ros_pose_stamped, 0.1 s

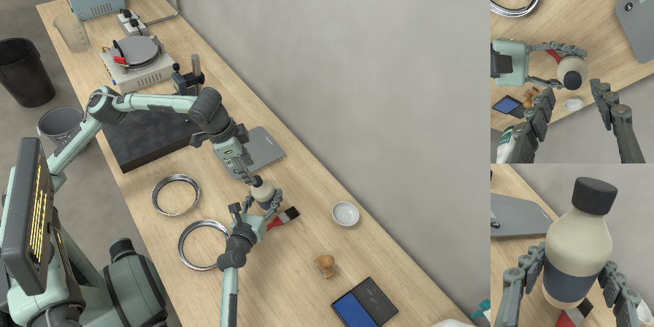R 666 -106 1005, 81 55 -20, 59 -73 34, 64. L 615 -84 1137, 32 -19 -93, 45 89 -2, 52. Camera 345 -497 1823, 32 51 -80, 85 -53 0
right_pose: {position: {x: 0.6664, y: -0.1057, z: 1.0047}, orientation: {x: -0.688, y: -0.357, z: -0.628, w: 0.076}}
right_gripper: {position: 0.0637}
left_pose: {position: {x: 0.6154, y: -0.0838, z: 1.1373}, orientation: {x: 0.225, y: 0.956, z: -0.055, w: 0.183}}
left_gripper: {position: 0.0518}

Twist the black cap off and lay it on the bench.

right_pose: {position: {x: 0.6662, y: -0.1057, z: 1.0053}, orientation: {x: -0.687, y: -0.357, z: -0.628, w: 0.075}}
right_gripper: {position: 0.0500}
left_pose: {position: {x: 0.6196, y: -0.0865, z: 1.1243}, orientation: {x: 0.226, y: 0.955, z: -0.051, w: 0.184}}
